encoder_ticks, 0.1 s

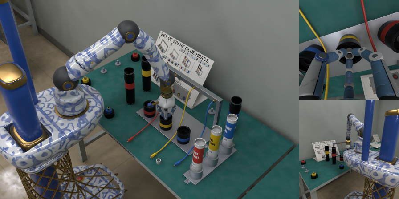R joints 23 52 -7 103 12 26 -80, 467 -215 806, 0 0 -100, 73 68 0, 16, tips 0 -15 146, 14 8 146, -15 9 146. Torso joints 593. Base. Camera -465 -1134 2132, 49 55 -68, 74 -67 0
2305,2640,1972,3214,2183,2346,1135,16,0,-15,146,14,8,146,-15,9,146,593,0,0,2048

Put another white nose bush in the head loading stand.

2306,2648,1974,3212,2184,2339,1134,1,0,-5,141,2,0,140,-3,1,139,593,0,0,2048
